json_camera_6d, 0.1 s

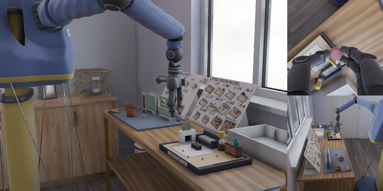R 141 72 1504, 1 98 21, 31 -20 93, 26, tips 0 -25 176, 15 23 178, -15 24 177. Base. Camera 508, -2 -98 -18
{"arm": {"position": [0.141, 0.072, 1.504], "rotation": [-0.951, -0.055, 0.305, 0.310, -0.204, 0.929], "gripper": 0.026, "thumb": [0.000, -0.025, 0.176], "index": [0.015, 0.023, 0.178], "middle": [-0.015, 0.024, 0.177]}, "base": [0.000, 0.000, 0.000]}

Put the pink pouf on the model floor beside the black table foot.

{"arm": {"position": [0.149, 0.080, 1.460], "rotation": [-0.953, -0.051, 0.298, 0.302, -0.197, 0.933], "gripper": 0.011, "thumb": [0.000, -0.014, 0.172], "index": [0.015, 0.014, 0.175], "middle": [-0.015, 0.015, 0.175]}, "base": [0.000, 0.000, 0.000]}
